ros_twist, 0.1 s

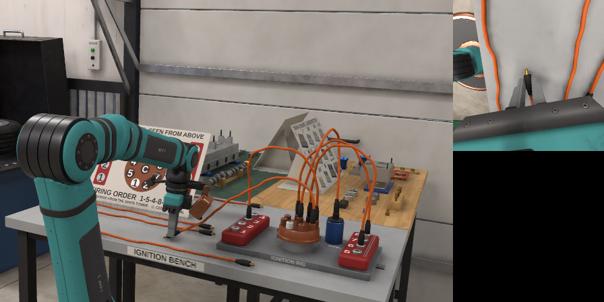R 430 70 23, -3 7 -100, 94 34 -1, 14. Base. Camera -795 -722 539, 87 45 -18, 46 -88 5

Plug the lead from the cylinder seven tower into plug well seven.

twist: {linear: {x: -0.030, y: -0.097, z: 0.078}, angular: {x: -0.05, y: -0.02, z: 0.27}}
gripper: {position: 0.000}
cmd_vel: {linear: {x: 0.000, y: 0.000}, angular: {z: 0.00}}
